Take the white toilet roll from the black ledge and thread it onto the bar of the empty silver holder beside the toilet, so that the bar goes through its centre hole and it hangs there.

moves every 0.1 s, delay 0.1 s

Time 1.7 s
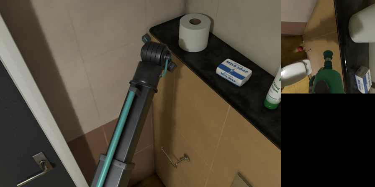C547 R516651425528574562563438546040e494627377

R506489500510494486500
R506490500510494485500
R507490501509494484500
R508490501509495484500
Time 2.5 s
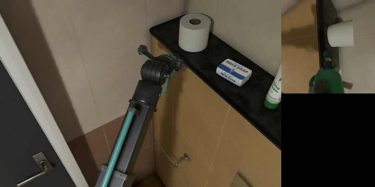C547 R522642427541537583520407531040e493636367

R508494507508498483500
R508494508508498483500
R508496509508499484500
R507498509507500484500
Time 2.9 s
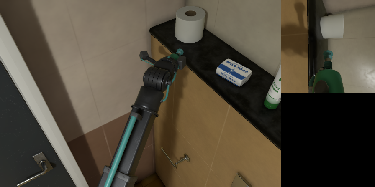C547 R525640429545518587499402521040e494642367

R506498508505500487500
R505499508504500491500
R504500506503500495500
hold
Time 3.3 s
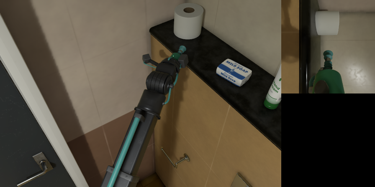C547 R528639433547501588480403511040e495649370

hold
R499499501
R498500509
R497500518
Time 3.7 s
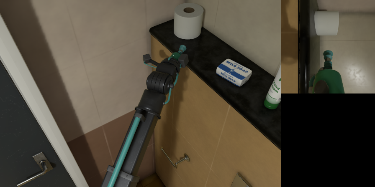C547 R528639434547500588479403511040e496650371

R496501526
R495501530
R495501533
R498501531
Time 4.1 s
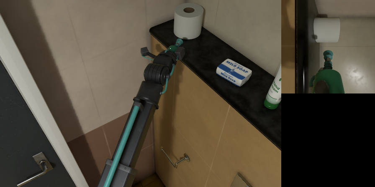C547 R526639446547500588479403511040e494649380

R503500530
R508500529
R512500528
R513500525500500500460
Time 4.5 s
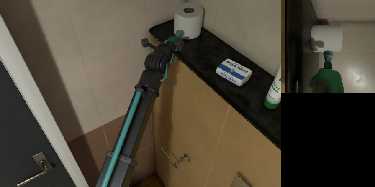C547 R527640459547500588479403511040e495649393

R510500518
R506500512
R505500508
R504500506
